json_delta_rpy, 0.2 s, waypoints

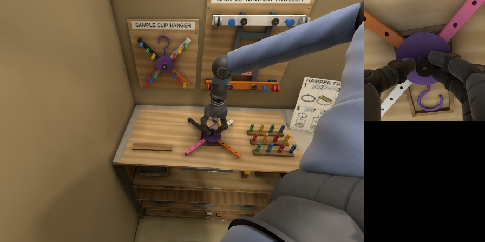R 593 -542 895, 0 1 -100, 73 68 1, 22, tips 0 -25 176, 15 15 176, -15 24 178. Base. Head -32 41. Camera 138 -66 1544, 63 -39 -67, -53 -85 -1

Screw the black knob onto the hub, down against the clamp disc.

{"arm": {"position": {"x": -0.3, "y": -3.8, "z": 26.2}, "rotation": {"roll": -0.1, "pitch": -0.1, "yaw": -0.1}, "grip": 0.26, "thumb": {"thumb_x": 0.0, "thumb_y": -6.5, "thumb_z": 0.1}, "index": {"index_x": 0.0, "index_y": 15.4, "index_z": 2.4}, "middle": {"middle_x": 0.0, "middle_y": 6.1, "middle_z": 0.0}}, "base": {"forward": 0.6, "left": -0.5, "turn_left": 0.0}}
